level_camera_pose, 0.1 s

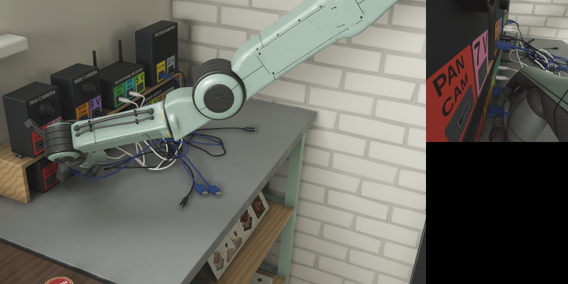R -340 687 1138, -43 85 31, 57 -1 82, 5, tips 18 39 128, 24 72 132, 8 54 76, -14 52 67. Base. Camera 707, 1 46 89, 100 -2 0
R415672534457585531557499582005t500500500i500500500m500500500r500500500 B500500500

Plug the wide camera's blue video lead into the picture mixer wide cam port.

R413671535457585530557499582000t509529483i507471480
